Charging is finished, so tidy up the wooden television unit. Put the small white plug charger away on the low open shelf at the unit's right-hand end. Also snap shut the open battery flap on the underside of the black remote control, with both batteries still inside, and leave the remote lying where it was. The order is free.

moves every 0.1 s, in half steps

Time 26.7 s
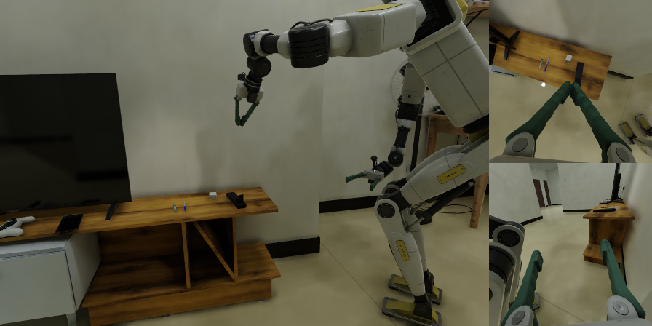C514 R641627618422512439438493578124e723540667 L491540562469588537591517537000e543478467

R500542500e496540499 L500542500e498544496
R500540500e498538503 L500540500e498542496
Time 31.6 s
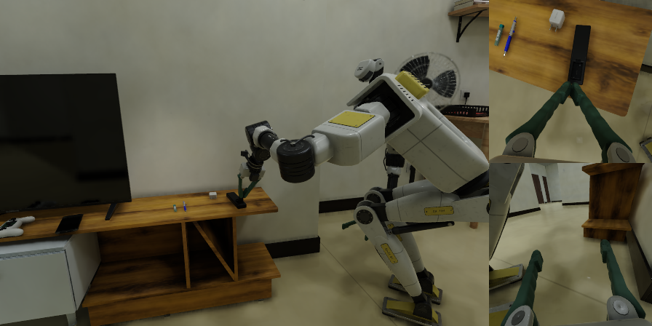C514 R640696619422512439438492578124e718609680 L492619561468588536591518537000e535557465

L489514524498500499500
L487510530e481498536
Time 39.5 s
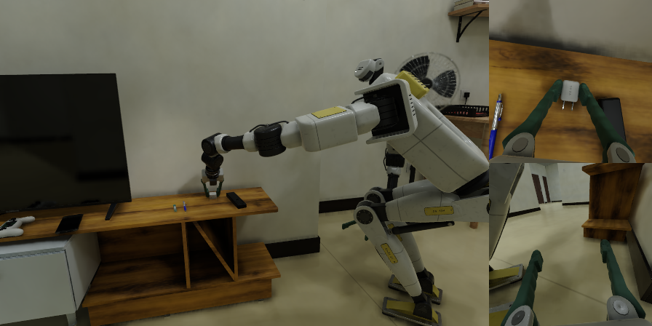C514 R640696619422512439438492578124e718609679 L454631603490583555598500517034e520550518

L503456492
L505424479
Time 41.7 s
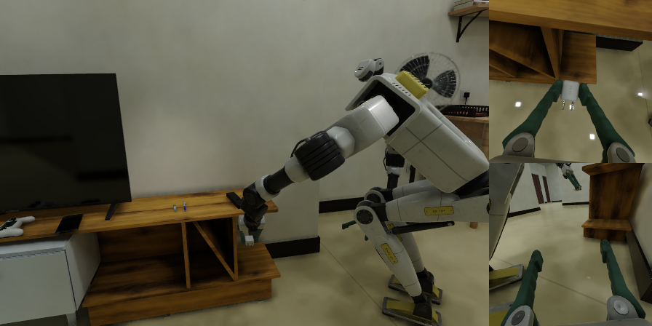C514 R640696619422512439438492578124e718609679 L499658536492579560599500513034e547549445

L554588510503500500500
L554590510504500501500
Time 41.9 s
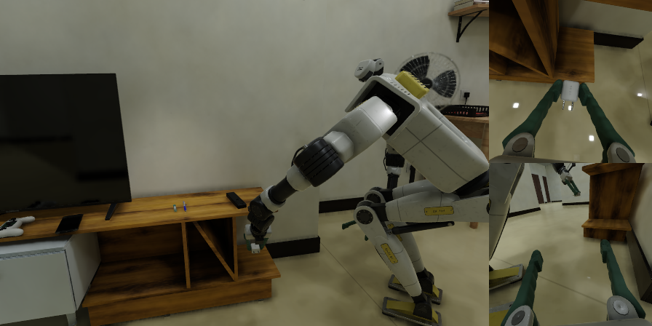C514 R640696619422512439438492578124e718609680 L507670537492579561599500513034e547554447

L556590512
L554588515502500501500
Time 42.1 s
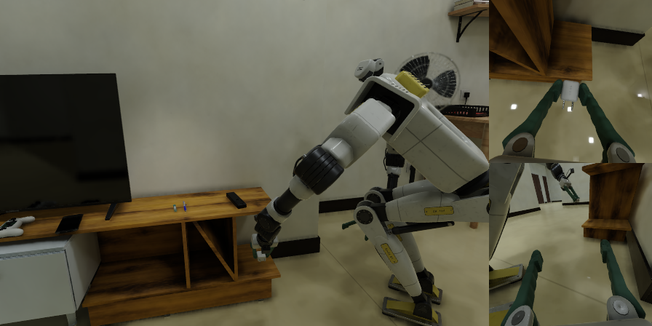C514 R640696619422512439438492578124e718609680 L513680539492578562599500513034e548560449

L547588524502502501500
L537588535
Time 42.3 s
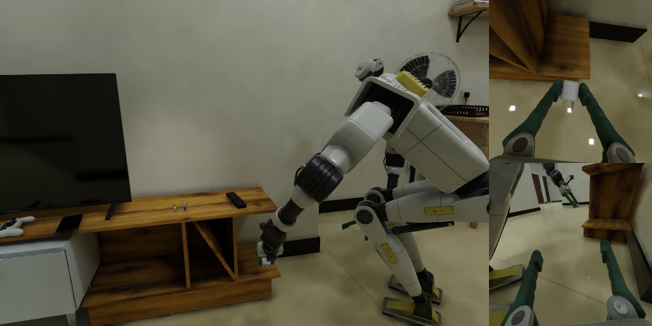C514 R641696619422512439438492578124e718609680 L518690542493577563599500512034e549567452

L518580556
L498566573
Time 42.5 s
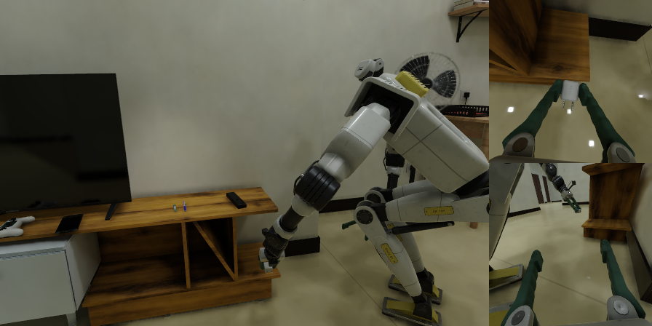C514 R640696619422512439438492578124e718609680 L519697547493577563599500512034e550576458

L480550585494500501500
L466538589
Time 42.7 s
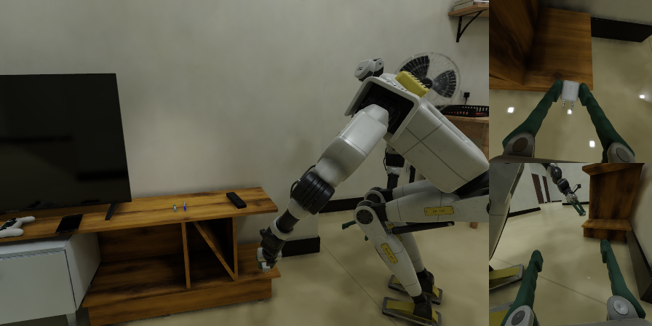C514 R640696619422512439438492578124e718609680 L516704559493578562599500511034e548582467

L463530587494500501500e475534591
L465528581493498500500e479528592
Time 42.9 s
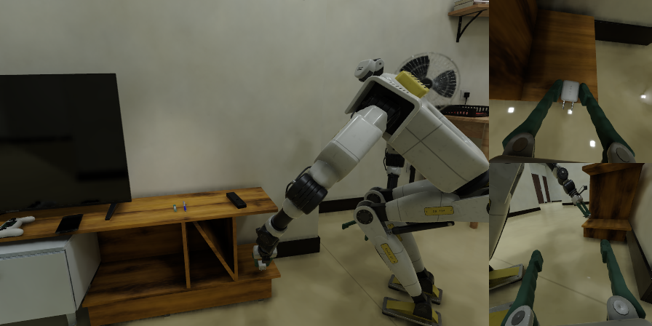C514 R640696619422512439438492578124e718609680 L512707568493579561599500511034e546587477

L472532561493498500500e489528582
L483538540493500500500e497526568
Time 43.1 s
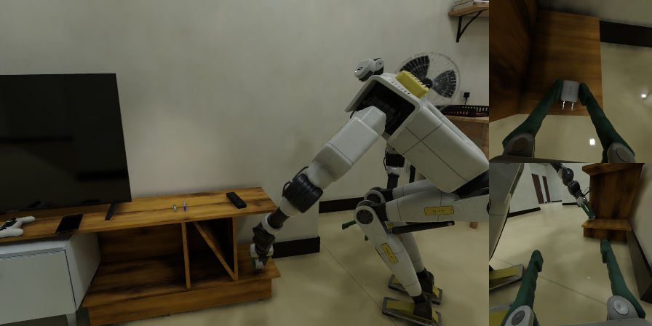C514 R640696619422512439438492578124e718609679 L510711574493581559599500512034e545590487

L489536522493500500500
L492528514493500500500
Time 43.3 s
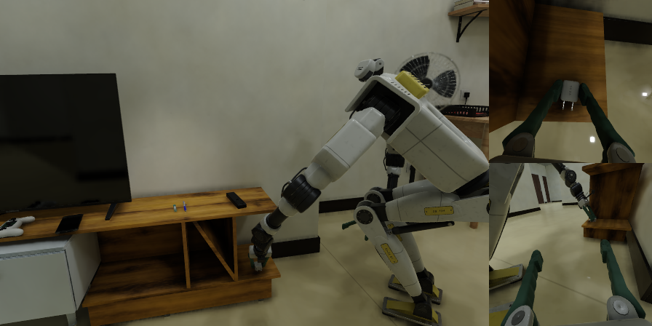C514 R640696619422512439438492578124e718609679 L509714576493582557599500512034e545592493

L495514506
hold
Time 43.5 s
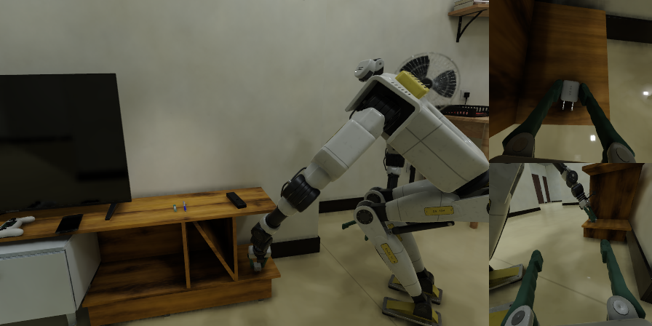C514 R641696619422512439438492578124e718609679 L508716577493583556599500512034e545593496

hold
hold
L501502498500500500522
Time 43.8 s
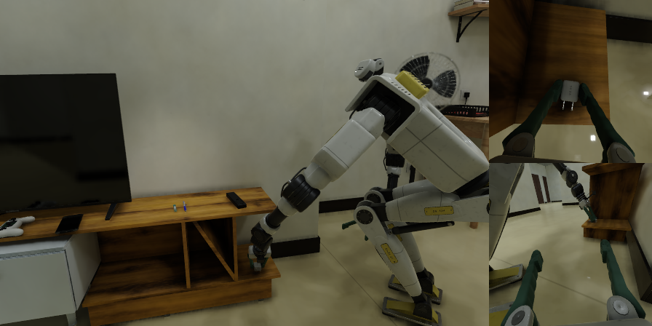C514 R640696619422512439438492578124e718609679 L508716577493583556599500512034e545593496

hold
hold
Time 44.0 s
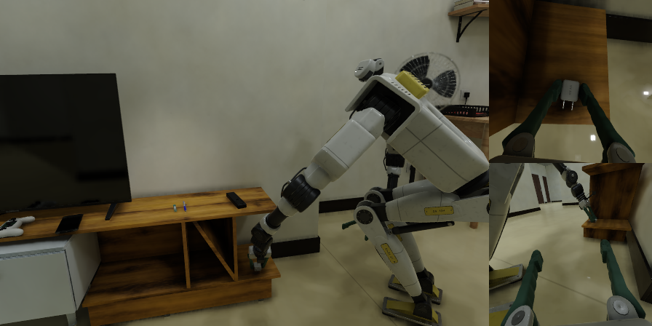C514 R640696619422512439438492578124e718609679 L508716577493583556599500512038e545593496

hold
hold
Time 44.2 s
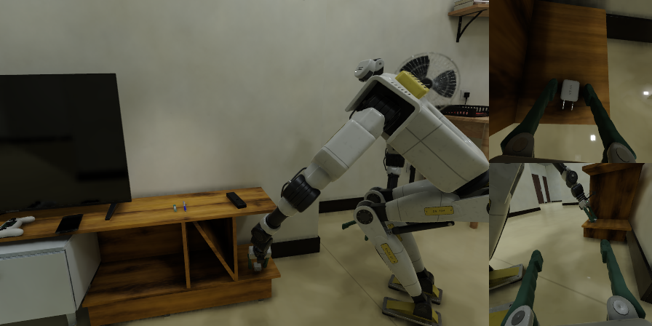C514 R640696619422512439438492578124e718609679 L508716577493583556599500512056e545593496

hold
L502488487
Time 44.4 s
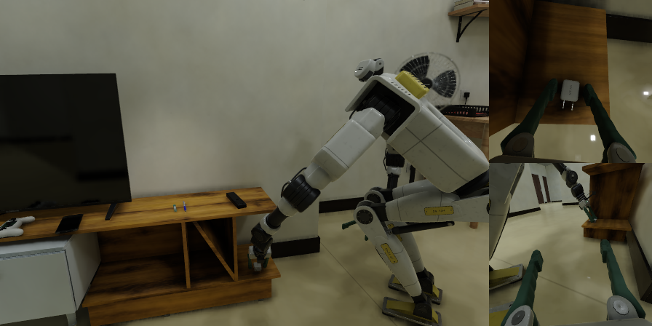C514 R640696619422512439438492578124e718609679 L508716577493583556599500512056e545593496

L505468459504500501500
L506460435507500500500
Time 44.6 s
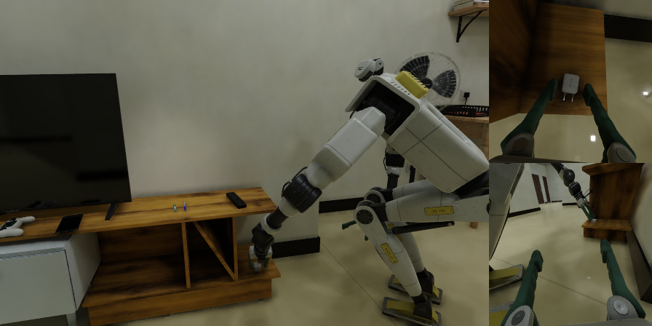C514 R640696619422512439438492578124e718609679 L509712571493582557599501512056e545591489

L509466427
L510474426503500500500
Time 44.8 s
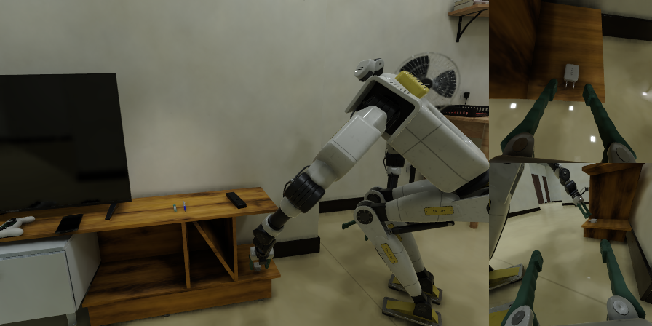C514 R641696619422512439438492578124e718609679 L510709565493581558599500512056e545587480

L510478423503500500500
L508480422503500500500
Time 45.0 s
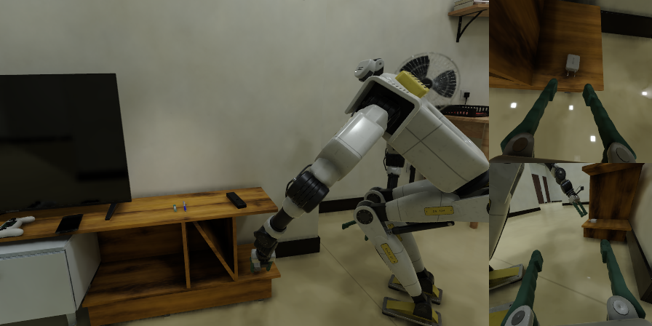C514 R640696619422512439438492578124e718609679 L511706556493581558599500512056e546584473

L510482423503500500500
L507486440
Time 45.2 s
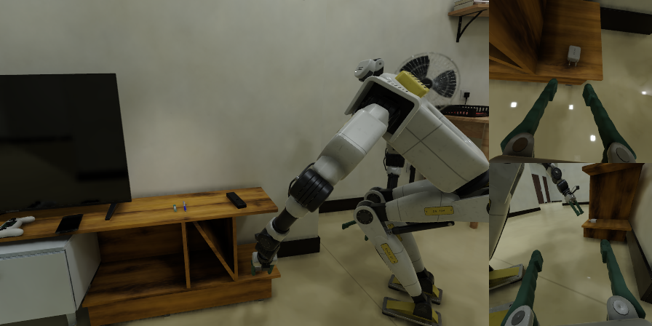C514 R640696619422512439438492578124e718609679 L512704545492580559599500512056e547580466

L505494474
L502500494
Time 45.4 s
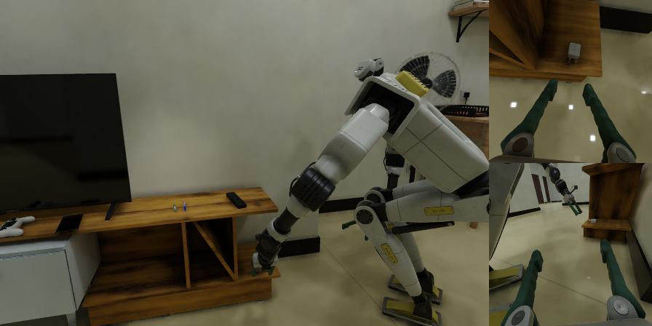C514 R640696619422512439438492578124e718609679 L512704544493580560599500512056e548579464

hold
hold
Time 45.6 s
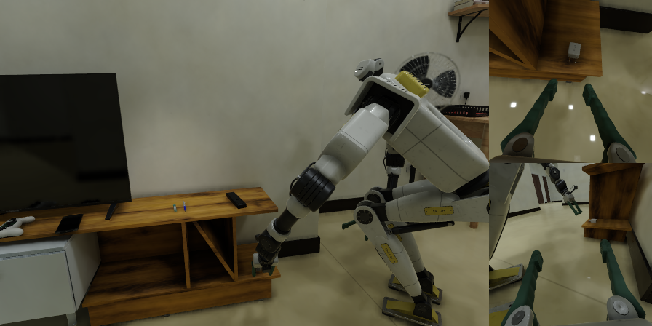C514 R640696619422512439438492578124e718609679 L512704544493580559599500512056e548579464

hold
hold
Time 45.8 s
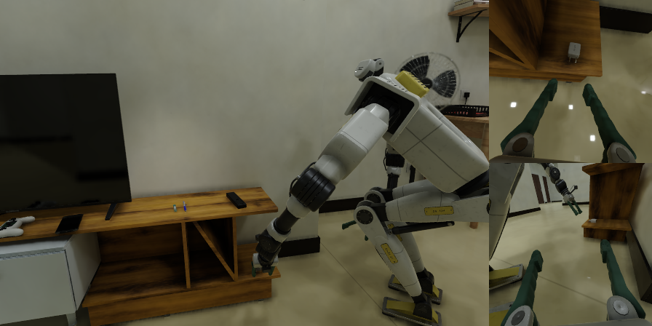C514 R640696619422512439438492578124e718609679 L512704544493580559599500512056e548579464

hold
hold
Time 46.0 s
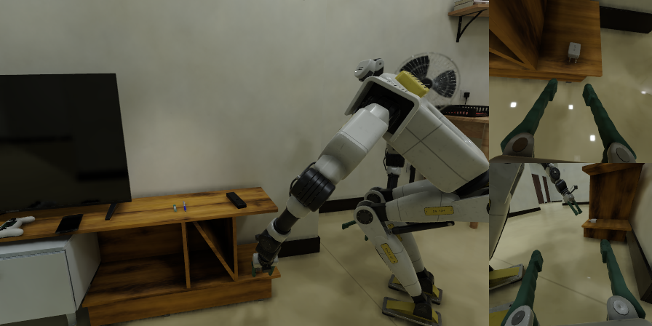C514 R640696619422512439438492578124e718609679 L512704544493580559599500512056e548579464

hold
hold
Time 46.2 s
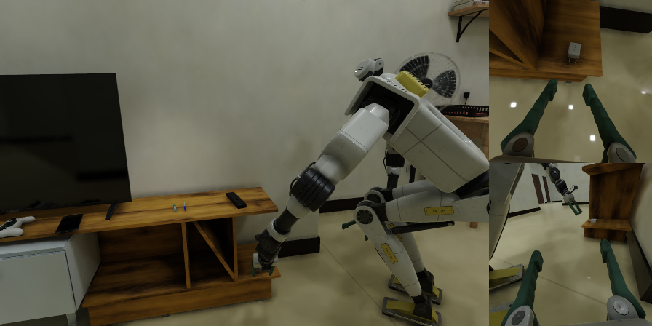C514 R640696619422512439438492578124e718609679 L512704544493580559599500512056e548579464

done
